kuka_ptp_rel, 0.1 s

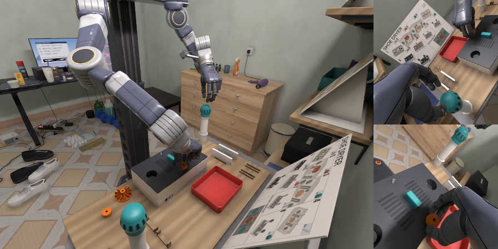R joints 26 61 -79 30 103 -81 -111, 541 -190 111, 0 0 -100, -29 96 0, 20, tips 15 28 124, 24 63 125, 6 62 125, -10 42 56, -22 42 51. L joints 58 35 -90 121 24 -81 25, 410 89 251, 0 0 -100, -91 42 0, 36, tips 15 -21 125, 24 -72 125, 6 -72 126, -10 -41 66, -22 -39 59. Torso joints 764. Base. Camera 864 -536 529, -59 65 -48, 73 69 4

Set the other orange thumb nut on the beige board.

R: PTP_REL {A1 0.04, A2 0.06, A3 0.02, A4 0.07, A5 -0.01, A6 -0.06, A7 0.06}
R: GRIP(4.2)
L: PTP_REL {A1 -0.90, A2 0.27, A3 0.61, A4 -0.27, A5 0.41, A6 -0.04, A7 -0.11}
L: GRIP(35.4)
